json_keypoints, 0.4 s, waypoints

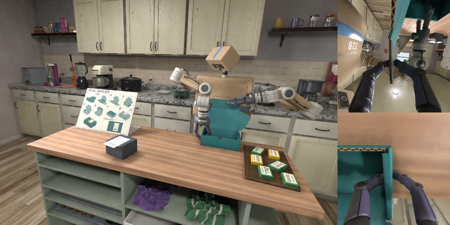R 380 -91 21, -6 0 -100, -3 -100 0, 6, tips 0 -19 145, 0 3 145. L 278 49 241, -4 -96 -27, 99 0 -15, 0, tips 0 7 145, 0 -10 147. Base. Camera 1430 27 468, -92 -29 -27, -31 95 3
{"right": {"points": [386.3, -91.3, 140.8, 379.9, -78.0, 21.0, 379.2, -104.0, 21.0], "thumb": [0.0, -19.4, 144.8], "index": [0.0, 3.3, 144.5]}, "left": {"points": [282.5, 164.5, 273.1, 287.5, 49.0, 239.2, 267.8, 49.0, 242.3], "thumb": [0.0, 6.7, 145.2], "index": [0.0, -9.8, 146.8]}, "base": [0.0, 0.0, 0.000]}

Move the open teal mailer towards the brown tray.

{"right": {"points": [387.1, -90.9, 140.6, 381.1, -64.0, 20.8, 379.6, -117.4, 20.8], "thumb": [0.0, -29.1, 145.3], "index": [0.0, 20.8, 145.9]}, "left": {"points": [282.5, 165.5, 272.6, 315.4, 50.2, 234.1, 239.7, 50.1, 246.0], "thumb": [0.0, 37.9, 146.1], "index": [0.0, -38.1, 146.6]}, "base": [0.1, 0.1, 0.001]}
